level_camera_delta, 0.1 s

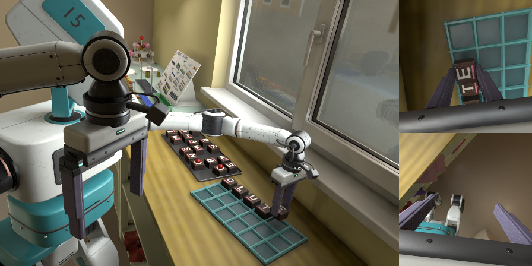R -118 356 435, 0 100 0, -49 0 -87, 128. L 345 653 858, 0 100 1, -81 0 -58, 45. Base. Camera 726, 4 42 91, 99 -10 0

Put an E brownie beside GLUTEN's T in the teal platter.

R500500500500500500500 L502503494499500500499 B500500500
